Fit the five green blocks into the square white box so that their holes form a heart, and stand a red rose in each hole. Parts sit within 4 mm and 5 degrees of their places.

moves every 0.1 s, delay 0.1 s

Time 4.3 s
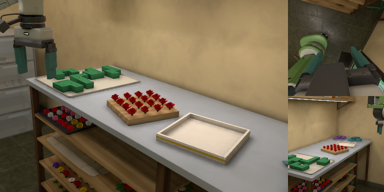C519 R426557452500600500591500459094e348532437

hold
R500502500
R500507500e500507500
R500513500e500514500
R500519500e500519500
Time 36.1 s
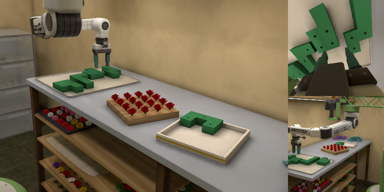C519 R440602667500600499583500556058e378542613

R462501540501490500500e500496501
R464504537501490501500e503497502
R475510526501493501500e505500503
R487514514500497500500
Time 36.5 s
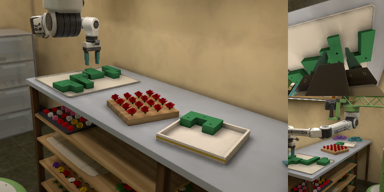C519 R425604682500600500574500567058e379542613

R495512506500499500500
R498506503
R499502501
hold
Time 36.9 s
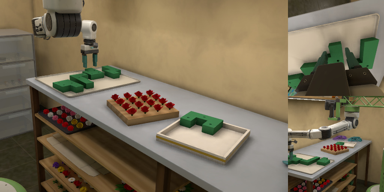C519 R423608683500600499574500568058e380543614

hold
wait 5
R501499499
hold
R500499500
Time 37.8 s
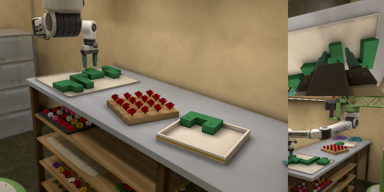C519 R423608683500600500574500568058e380543613

hold
R500500500
R501502499
R501504499
R501505499
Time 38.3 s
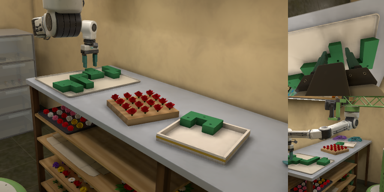C519 R424608683500600500574500568058e380544613

R500506499
R500506499
R500505499
R500505500
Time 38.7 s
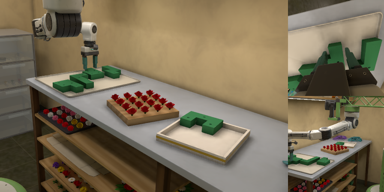C519 R424611683500600500574500568058e380545613

R500505500501500500483
R500504500
R500503500
hold
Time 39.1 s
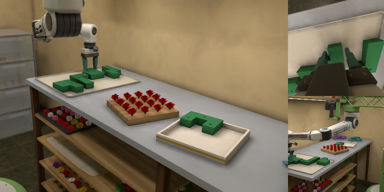C519 R424613683500600500574500568058e380546613

hold
hold
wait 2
R500499499500500500496
hold
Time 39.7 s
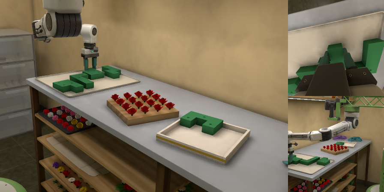C519 R424613683500600500574500568044e380547613

hold
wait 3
R500493500
R500485500
R500477500
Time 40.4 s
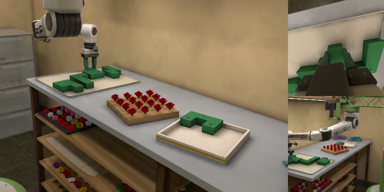C519 R424611683500600500574500568044e380545613

R501473498
R509470490499504500500
R519470480499509500500
R529480469500513500500
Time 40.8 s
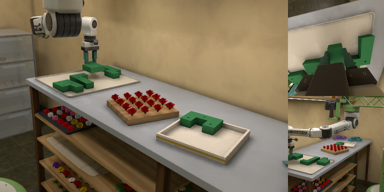C519 R427599680500600500576500564044e378540613

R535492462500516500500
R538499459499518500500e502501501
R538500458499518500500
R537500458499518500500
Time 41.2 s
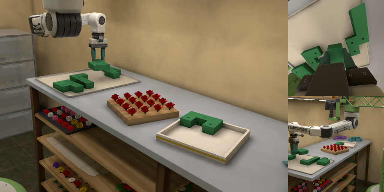C519 R442596664500600500590500544044e378540613

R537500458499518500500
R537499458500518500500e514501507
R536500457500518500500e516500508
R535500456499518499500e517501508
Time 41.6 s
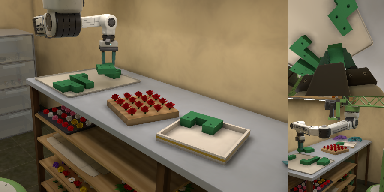C519 R459596646499600501598500518044e383541616

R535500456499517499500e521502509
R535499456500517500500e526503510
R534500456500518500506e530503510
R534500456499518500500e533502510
